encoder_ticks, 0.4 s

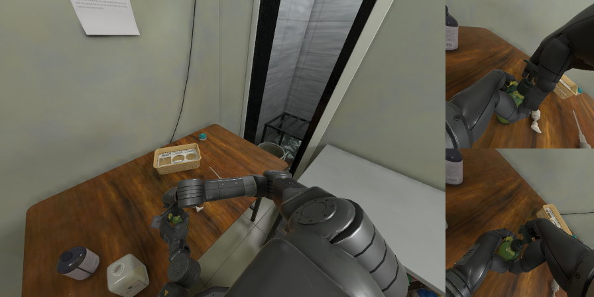R joints 37 41 -56 126 23 -86 55, 400 -127 122, -1 -1 -100, 99 17 -1, 76, tips 16 -1 124, 21 90 126, 4 90 125, -12 91 122, -28 92 108. L joints 10 1 -63 93 -54 -57 143, 409 -136 76, 57 -71 -42, -78 -62 -1, 43, tips 18 -15 124, 20 -71 126, 4 -74 126, -13 -77 121, -27 -88 110. Torso joints 321. Base. Head -42 38. Camera 65 -59 674, 57 -53 -63, -67 -74 1
2471,2510,1407,3483,2315,1072,2678,76,16,-1,124,21,90,126,4,90,125,-12,91,122,-28,92,108,2161,2062,1335,3111,1434,1403,3673,43,18,-15,124,20,-71,126,4,-74,126,-13,-77,121,-27,-88,110,321,0,0,2048,1571,2481

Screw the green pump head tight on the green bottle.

2583,2629,1346,3371,2762,1394,2056,74,15,2,124,21,90,125,4,90,125,-12,90,122,-28,91,109,2162,2063,1336,3112,1442,1403,3669,27,19,-44,117,20,-53,121,4,-64,123,-12,-73,121,-28,-89,110,322,0,0,2048,1571,2481
